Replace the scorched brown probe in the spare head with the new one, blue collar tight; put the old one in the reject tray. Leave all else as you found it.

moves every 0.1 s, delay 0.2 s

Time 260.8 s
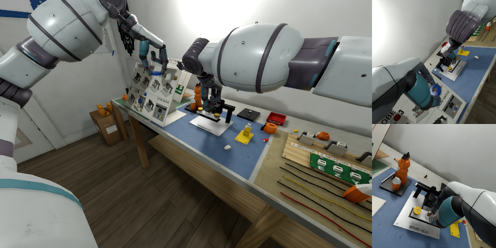C533 R529567387500600500576500565000t521545654i524573655m509555593e583513280 L469529399500600500407500463020t522470653i523416655m509444578e365532335

R500501500t501505498i501494498m500500499
Rt501510496i501490496m500499496
Rt501512496i502488496
R500498500m500500496
R500490500m500500496
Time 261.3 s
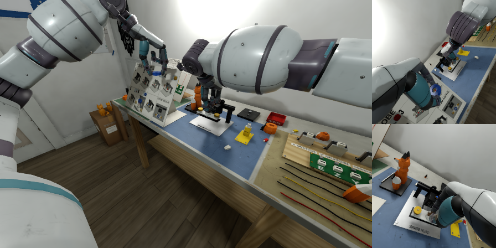C533 R529567387500600500576500565000t521547653i524571655m509554590e583514280 L469529399500600500407500463020t522470653i523416655m509444578e365532335

R500480500m500500496e497487498
R500471500m500500496e496483497
R501465499e496481496
R509466497501499501500m500500496e505486493
R520467495502498503500e517486486
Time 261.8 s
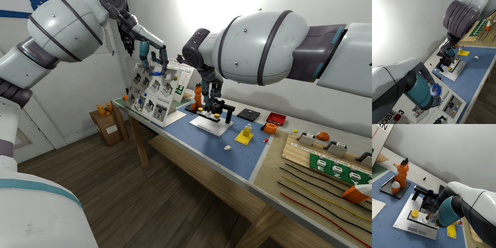C533 R529557387500600500576500565000t521547653i525571655m509554584e582508279 L469530399500600500407500463020t522470653i523416655m509444578e365532335

R536475492503497505500m500500496
R549484489505495507500
R557493489506494509500
R559498492506494509500t502510497m500501499e553518463
R558503498506494509500e546520465
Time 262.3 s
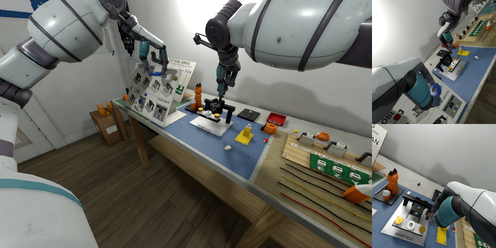C533 R547546383491599507571502570000t521547653i525571655m509554580e600508267 L469530399500600500407500463020t522470653i523416655m509444578e365532335

R556507503506494509500e540525469 Le500500500
R556512508506494509500e534531473
R555516511507495509500e528532478
R554519513507495509500e524532479
R554519513507495509500
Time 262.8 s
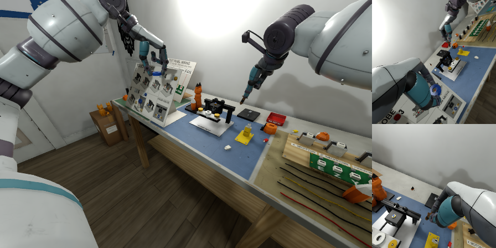C533 R575550385475596515563504578000t521547653i525571655m509555579e619520252 L469530399500600500407500463020t522470653i523416655m509444578e365532335

R554518513507494508500
R553518513507494508500
R553519513507494509500
R553519513506495509500e504527496
R554519513507495509500
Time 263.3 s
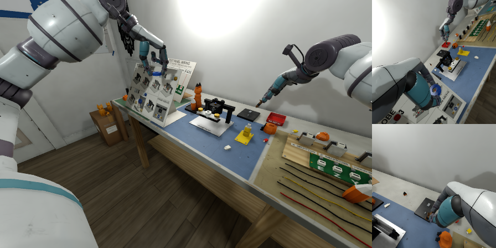C533 R602558392459589522553503585000t521547653i525571655m509555579e626537246 L469530399500600500407500463020t522470653i523416655m509444578e365532335

R553518514507495508500
R552519513507495508500
R547518513506495508500
R536519509505497506500
R521518506503498503500
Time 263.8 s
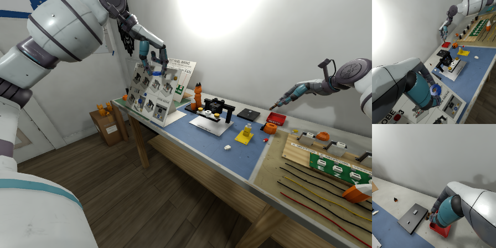C533 R628566399445579526544501590000t521547653i525571655m509555579e622549252 L469529399500600500407500463020t522470653i523416655m509444578e365532335

R509513503
R503508501501500500500
hold
hold
hold
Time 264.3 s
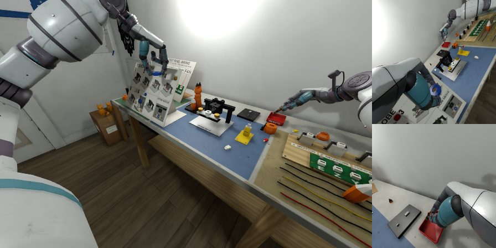C533 R634572400442576528543500590000t521547653i525571655m509555579e619552255 L469529399500600500407500463020t522470653i523416655m509444578e365532335

hold
R499509499
R499519498e503508495
R499525498
R500521499
R500516499
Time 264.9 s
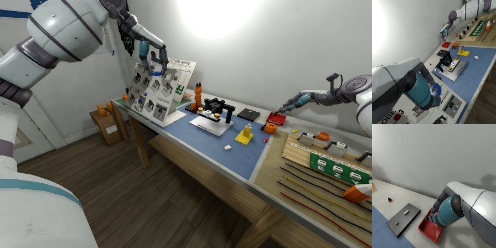C533 R634577400442577528543500590000t521547653i525571655m509555579e620555254 L469530399500600500407500463020t522470653i523416655m509444578e365532335

R500509500
hold
hold
hold
R500500500t502508498i501491497
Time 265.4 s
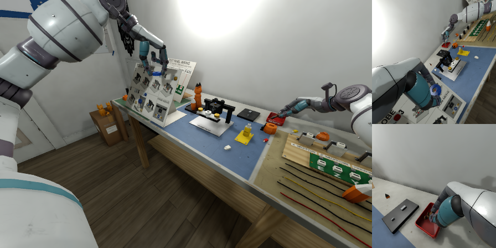C533 R634583400442576528543500590000t522547653i525571655m509555579e619558253 L469530399500600500407500463020t522470653i523416655m509444578e365532335

Rt500503499i500497499
R500499500t500499500i500501500
hold
R500499500t500499500i500501500
R500497500t500499500i500501500
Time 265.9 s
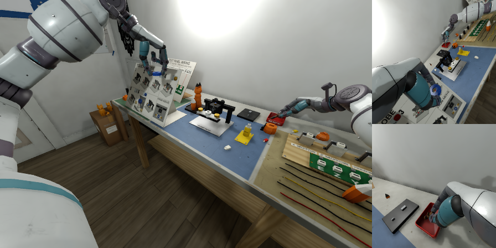C533 R634582400442577528543500590000t521546653i524572655m509555579e619558253 L469530399500600500407500463020t522470653i523416655m509444578e365532335

R500488500t500497500i500503500
R498478499499500499500t500493500i499506500m500500502
R487470493497502496500t500492500i499507500m500497505
R474469487495505493500m500499509
R460477480493507490500m500500505e524474471
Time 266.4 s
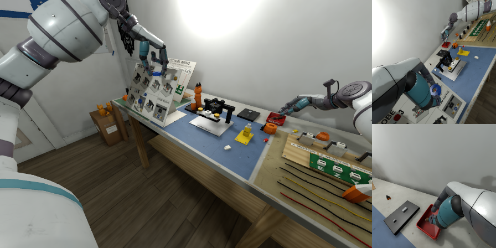C533 R633577399443577527543500590005t521541653i524577655m509555580e621554252 L469530399500600500407500463020t522470653i523416655m509444578e365532335

R453486475491508488500m500500503
R449493473490509487500m500500503 Lt500489498
R448493474489509486500t500499500m500500503
R448493475489509486500m500500503e498465501
R448493476489509487500m500500503e492464509
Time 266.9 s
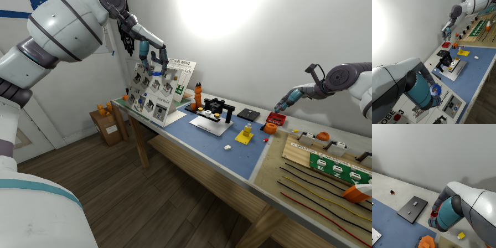C533 R612569388462590523556502583010t521536653i524581655m509553588e630540240 L469529399500600500407500464020t522470653i523416655m509444578e365532335

R448493475489509487500m500500503e487464515
R448494475488508487500e482468521
R448494476488508486500m500501502e478469524
R451495478489508487500e475470526
R462502483491507490500
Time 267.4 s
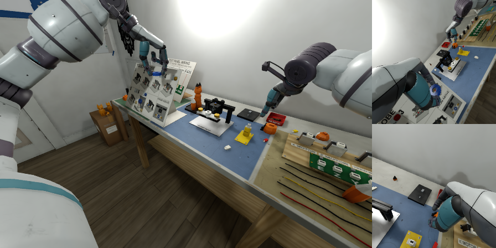C533 R587567374487599510569502572011t521536653i524581655m509554592e624524246 L469530399500600500407500463020t521470653i523416655m509444578e365532335

R476509489494504494500
R489512495496502497500
R497509499
hold
hold
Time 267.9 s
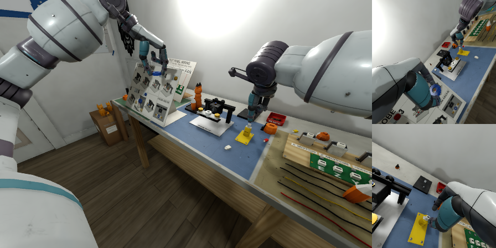C533 R574569367500600501575499566011t521536653i524581655m509554593e618519253 L469529399500600500407500463020t521470653i523416655m509444578e365532335

hold
R500500500
hold
hold
R500506500t500503500i500496500
R499511500t500504500i500494500
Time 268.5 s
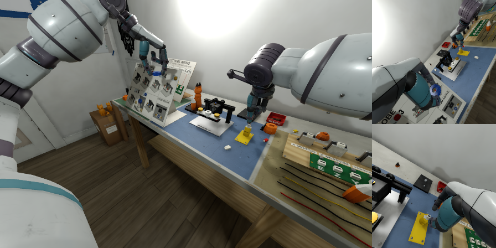C533 R574570368500600500575500566011t521536653i524581655m509555593e618519253 L469529399500600500407500463020t521470653i523416655m509444578e365532335

R499516500t500504500i500494500
R500515501t500504500i500494500e501505500
R500512500t500504500i501494500 Lt502489498
R500506500t500504500i501494500
R499504500t500504500i501493500
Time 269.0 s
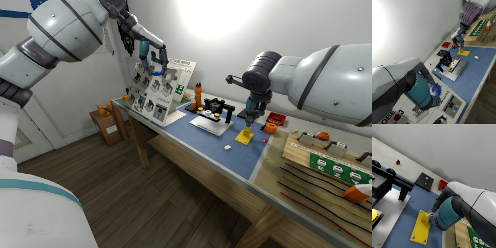C533 R574576368500600500575500566003t521541653i524573655m509555593e618522253 L469530399500600500407500463020t521470653i523416655m509444578e365532335

Rt500504500i500498499
Rt500501500i500496499
Rt501505498i501491497m500500498
Rt501509497i502487496m500499496
R500498500t501511496i502486495
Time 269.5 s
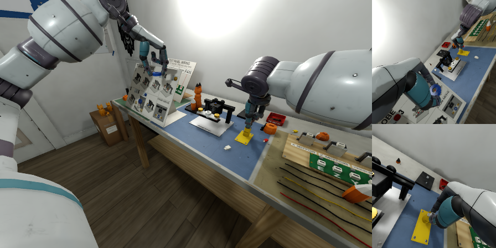C533 R574578368500600500575500566000t521544653i524570656m509555593e618523254 L469530399500600500407500463020t521470653i523416655m509444578e365532335

R500490500t501512497i502486495m500500496
R500480499m500500496
R500472499m500500496
R499469500m500500496e496483499 Le500501500
R494467503e492480503
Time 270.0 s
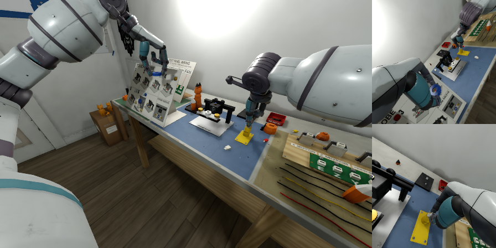C533 R574572368500600500575500566000t521544653i524568655m509554587e618520253 L469530399500600500407500463020t521470653i523416655m509444578e365532335

R487467506t502511496m500500496e487480508
R473475512e479485518
R460485517m500500496e472491526
R452489521e467491529
R451492521e465493529
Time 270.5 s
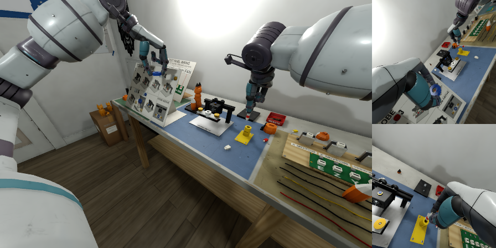C533 R566558371500600500575500566000t521544653i525568655m509554581e610512260 L469529399500600500407500463020t521470653i523416655m509444578e365532335

R451492521m500502499e462495530
R452492521e460495529
R453493520e461494525
R457493519e462495523
R467499514e471498517
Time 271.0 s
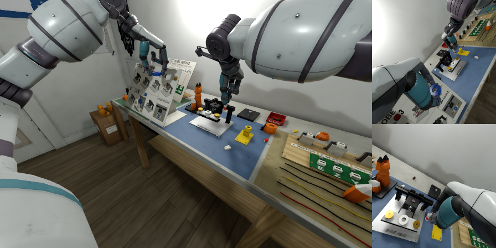C533 R542553382500600500575500566000t521544653i525568655m509556579e590509274 L469530399500600500407500463020t521470653i523416655m509444578e365532335

R479503509
R491506504
R497505501
R500504500
hold
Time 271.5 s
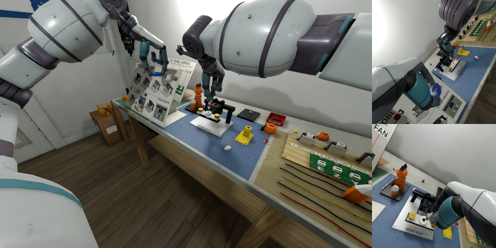C533 R529554387500600500575500566000t521544653i525568655m509556579e582509280 L469530399500600500407500463020t521470653i523416655m509444578e365532335

hold
hold
hold
R501507501500501500500
R501514501
R501521501500501500500
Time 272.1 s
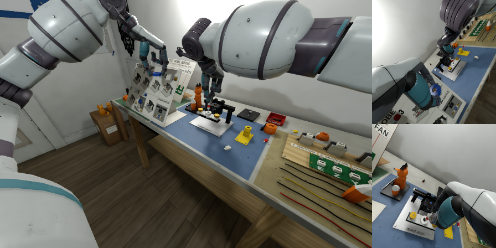C533 R529555387500600500575500566000t521544653i525568655m509556579e582510280 L469530399500600500407500463020t521470653i523416655m509444578e365532335

R501523501
R500522500
R499519499e502508501
R499513499e501502500
R500507500e501502500
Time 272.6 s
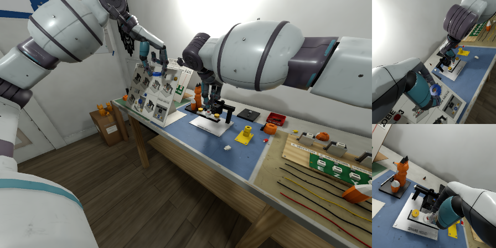C533 R530565388500600500576500565000t521544653i525568655m509556579e583516281 L469530399500600500407500463020t521470653i523416655m509444578e365532335

R500503500e501503500
Re500500500
Rt503511497
hold
hold
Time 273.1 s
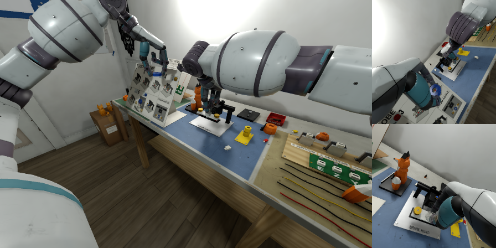C533 R530568388500600500576500565000t521544653i525568655m509556579e583516281 L469530399500600500407500463020t521470653i523416655m509444578e365532335

hold
R500500500t501506499i501493498
Rt499500500i500499500
R500499500t500499500i500501500
hold
Rt501499500i500501500
R500498500i500501500
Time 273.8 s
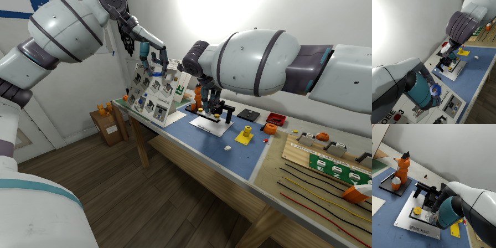C533 R530568388500600500576500565000t521542653i524570656m509556579e583516281 L469530399500600500407500463020t521470653i523416655m509444578e365532335

R500490500t500495499i499505499m500500501
R501479500t500491500i499510499m500500502 L502500500
R504468496t500493500i499509499m500497506 L511502498
R508462490500499500500t500497501m500498510 L524505495
R515461481500497500500m500499506e518480483 L539508492
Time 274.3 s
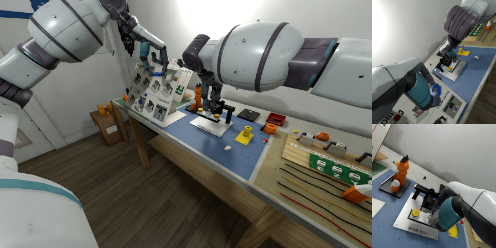C533 R530561387500600500576500565011t521535653i523578655m509555581e583513280 L471531399500600500407500463020t521470653i523416655m509444578e366532335

R522463474500496501500t500502500m500500503e525472475 L551510490
R526465470499495501500m500500503e529472470 L556515490
R526464469499495500500m500499504e529476469 L556519490
R524466469499495500500i500499500m500500503e528484471 L553524490
R523467471500496500500m500501503e526485471 L551528491
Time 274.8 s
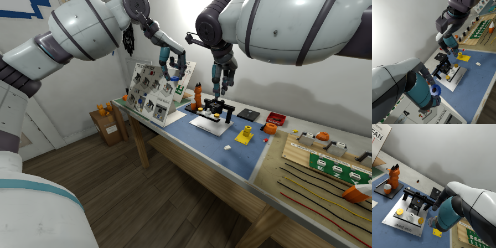C533 R540541374500600500571500570010t521536653i523580654m509553590e595500268 L494537394499600500407499463020t521470653i523416655m509444578e374522341

R520472475499496501500 L549533492
R516478481499497501500 L547535492
R510485488499498500500 L545537492e524495514
R505492493 L542536493
R502496497 L532533495
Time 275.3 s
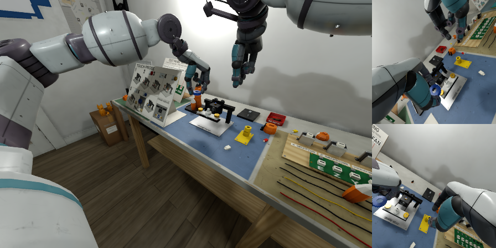C533 R549528363500600500567500574010t521536653i523579654m509554593e605495256 L519553389499600500407499464020t521470653i523416655m509444578e387516348

L521525497
L510516498
L504509499
R500500500 L500504500
hold
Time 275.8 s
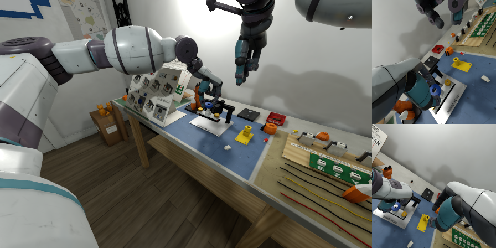C533 R550527362500600500567500574010t521536653i523579654m509554593e605495255 L529564387499600500407499464020t522470653i523416655m509444578e394515352

hold
hold
hold
L501506500
L502513500
L502516500
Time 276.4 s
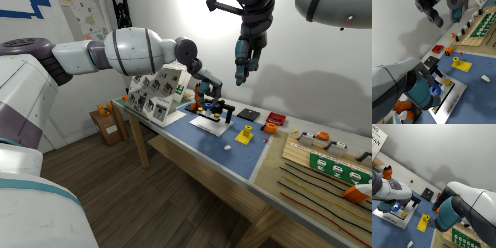C533 R550527362500600500567500574010t521536653i523579654m509554593e606495255 L529565388500600500407500463020t522470653i523416655m509444578e394515352

L501514501t503489498
L500510500
L500507500500502499500
L500504500500511500500
L500502500500520500500
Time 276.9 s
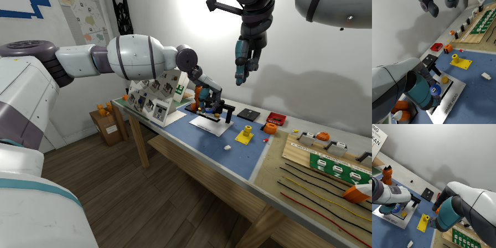C533 R550527362500600500567500574010t521536653i523579654m509554593e606495255 L530571388500600500407500464020t523471653i523416655m509444578e394517352

L500501499500526500500e506508505
L500501499500526500500
L500501499500517500500
hold
Lt500489498
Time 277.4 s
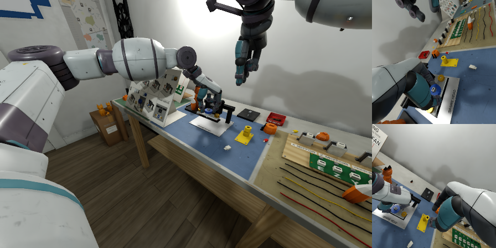C533 R550528362500600500567500574010t521536653i523579654m509554593e606495255 L530572387501600501400500500020t523470653i523416655m509444578e396520354

hold
L500501500t500492498i501508498
Lt501497500i501503500
Lt501500500i500499500
Lt501501500
Li500499500
Lt501501500i500499500
Lt500503500i499497500
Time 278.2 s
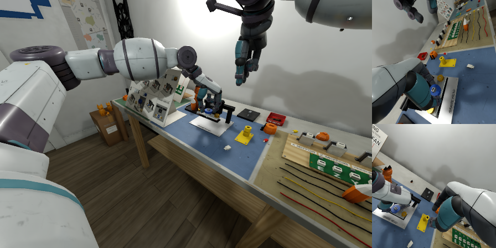C533 R550527362500600500567500574010t521536653i523579654m509554593e606495255 L530572387500600500400500501023t523472653i523414655m509444578e397520354

Lt500506500i499493499m500501504
Lt499505500i499494500m500502509
Lt499502500m500501510
L499499500500499500500i500499500m500501509
L496496499500492500500t499499500m500500506
L492492498500484500500m500500504
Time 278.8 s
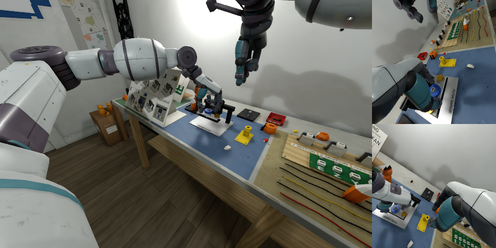C533 R550527362500600500567500574010t521536653i523579654m509554593e606495255 L530572387500600500400500501031t522477653i522407655m509446587e396520354

L489493497500480500500
L490496496500481500500
L494500492500487500500i500503500
R500501501500499500500 L497501488i500506500m500500501
L495502485i501508500
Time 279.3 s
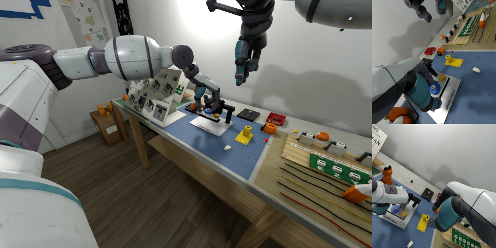C533 R550527362500600500567500574010t521536653i523579654m509554593e606495256 L526570386500600500403500474033t522477653i521402655m509446592e390519351

L491502484i501510499
L485503488i501511499
L481503494i501511499
L479504504i500512499
L480503512i499510499
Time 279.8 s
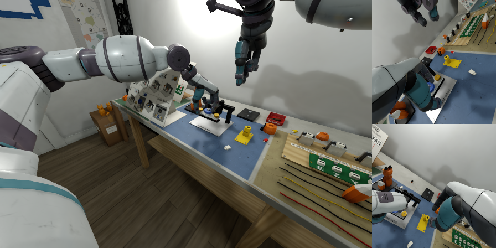C533 R550528362500600500566500575010t521536653i523579654m509554593e606495256 L522569379501600501404501472032t521476653i522403655m509446593e384521348

L486502517
L493500518i499497500
L500500518i499494500e506501504
L505500517i499494500
L511501514i499493501
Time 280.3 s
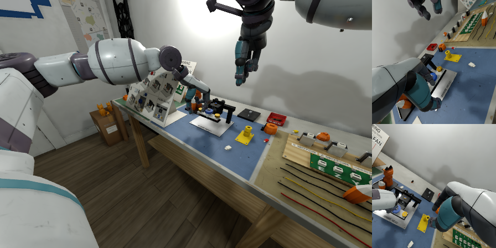C533 R550528362500600500566500575010t521536653i523579654m509554593e606495255 L516570385500600500404500472027t521476653i522414654m509446593e382524346

L516501511i499491501
L519501502i499491501
L519502494i499491501
L516502488
L511502485
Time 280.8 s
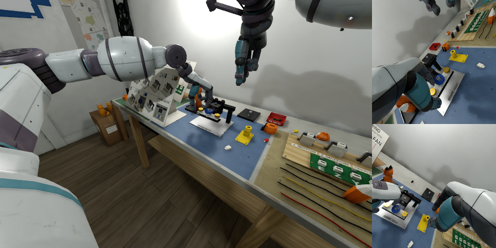C533 R550527362500600500566500575010t521536653i523579654m509554593e606495255 L522569391500600500404500471030t521476653i522407654m509446593e389520350

L505503484i500501500
L501503483i500503500
L497503483i501505500
L492503484i501507500
L485503488i501509500
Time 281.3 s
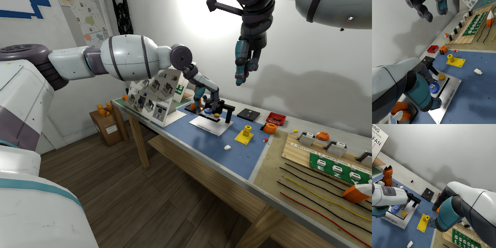C533 R550527362500600500566500575010t521536653i523579654m509554593e606495255 L525569383501600501404501472033t521476653i521400655m509446593e389519350

L481503494i501510500
R499500500 L479503502i500512499
L480503511i499514498
L484503519i498509498
L492502520i499501500
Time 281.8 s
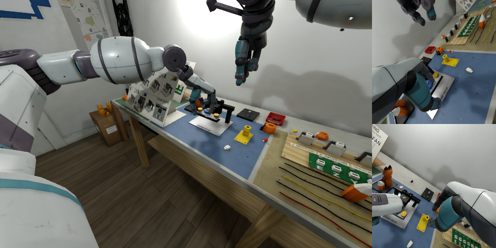C533 R550527362500600500566500575010t521536653i523579654m509554593e606495256 L518570380501600500404501473028t521476653i524410655m509446593e381523347

L500501518i499496501
L506499516i499495501
L512499513i499494500e513497508
L516500510i499492500e516495509
L519502502i499492500
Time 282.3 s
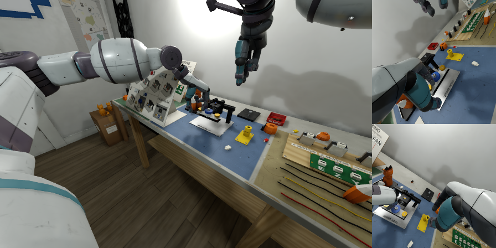C533 R550527362500600500566500575010t521536653i523579654m509554593e606495255 L517570389500600500404500472027t521476653i522413654m509446593e384522348

L519502494i499490501
L516502487i499493501
L510502484
L505502483
L501503483i500503500
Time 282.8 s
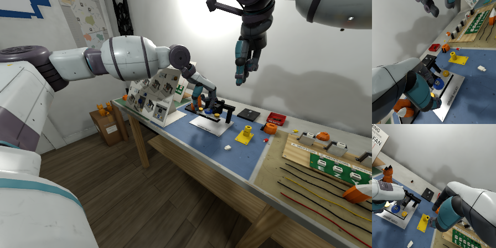C533 R550527362500600500566500575010t521536653i523579654m509554593e606495255 L525570388500600500404500471032t521476653i521403655m509446593e389519350

L497503483i501505500
L492503484i501507500
L486503488i501508500
L481503494i501509500
L479503502i500511500
